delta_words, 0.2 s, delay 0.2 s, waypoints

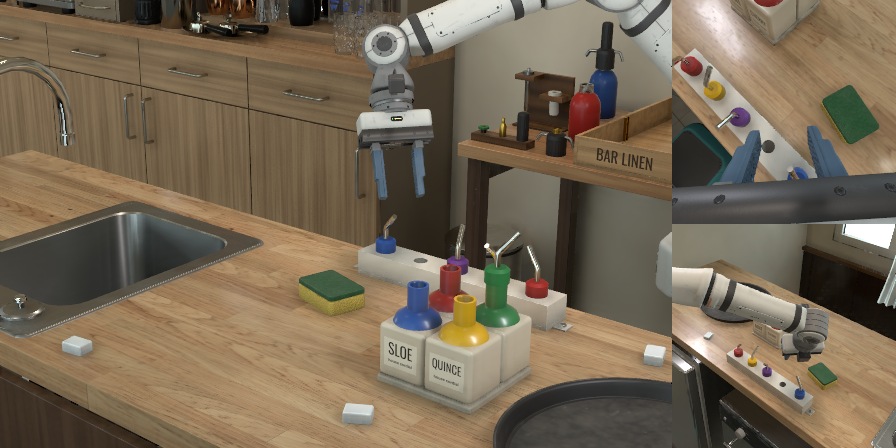R 97 532 1635, 9 86 -50, -99 1 -16, 47. Base. Camera 693, 0 34 94, 100 1 0

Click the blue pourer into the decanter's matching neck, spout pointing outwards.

R left 19 down 25 away 74 tipnear 1 cw 7 B500500500
